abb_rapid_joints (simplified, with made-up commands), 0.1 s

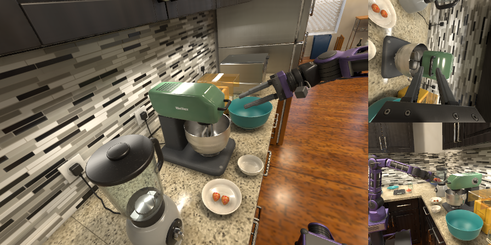R joints 24 6 -6 101 73 43 5, 594 -154 310, 88 23 -42, 42 3 91, 32. Torso joints 55. Camera 482 400 601, 48 -69 -54, -86 -48 -16
MoveAbsJ [24.3,5.8,-6.5,101.3,72.6,43.0,5.3], v10, fine, tool0;
g_MoveTo 32.0;
Set_torso [55.3];

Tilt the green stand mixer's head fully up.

MoveAbsJ [24.6,6.3,-6.4,102.2,76.7,41.5,3.0], v100, fine, tool0;
